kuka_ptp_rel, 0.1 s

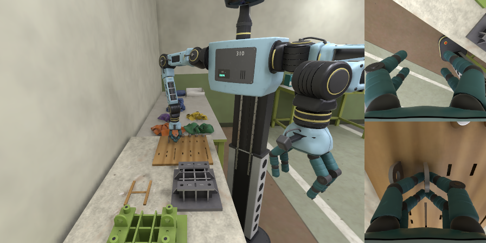R joints 19 92 -102 114 -161 23 116, 109 -426 31, 0 0 -100, -72 69 0, 0, tips 18 -7 130, 19 8 131, -19 5 130, -19 -5 130. L joints 82 81 -87 110 -93 86 -74, 422 377 312, 0 0 -100, -24 -97 0, 63, tips 19 39 131, 19 -40 131, -19 -40 131, -19 40 131. Torso joints 937. Base. Camera 838 455 583, -63 -70 -35, -73 68 -3

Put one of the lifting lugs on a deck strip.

R: PTP_REL {A1 0.07, A2 2.33, A3 2.78, A4 3.00, A5 5.40, A6 1.83, A7 -4.66}
R: GRIP(0.2)
L: GRIP(62.7)
